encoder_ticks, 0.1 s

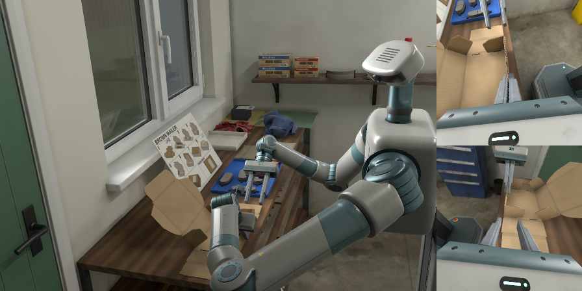R joints 21 36 -7 113 93 -92 133, 516 -186 62, 3 82 -57, 100 -6 -3, 45. L joints 64 41 -77 117 85 -57 158, 504 11 36, -3 -65 -76, -100 4 1, 3. Torso joints 645. Base. Camera 164 1217 821, 30 -89 -34, -95 -30 -6
2288,2459,1963,3329,3108,1006,3557,45,2777,2510,1172,3384,3016,1404,3844,3,645,0,0,2048

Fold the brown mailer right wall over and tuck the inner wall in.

2342,2509,1962,3296,3122,954,3464,45,2742,2567,1216,3426,3030,1482,3812,0,645,0,0,2048
